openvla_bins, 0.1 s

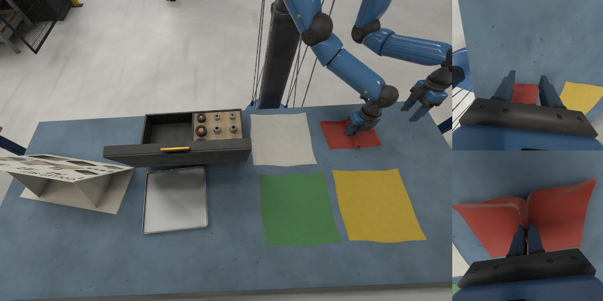R 542 -79 889, 4 46 89, 100 -8 0, 10. L 728 -148 810, 5 60 79, 4 79 -61, 50. Base. Camera 788, -4 -46 -89

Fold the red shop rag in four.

128 128 128 128 128 128 15 128 128 128 128 128 128 135 128 128 128
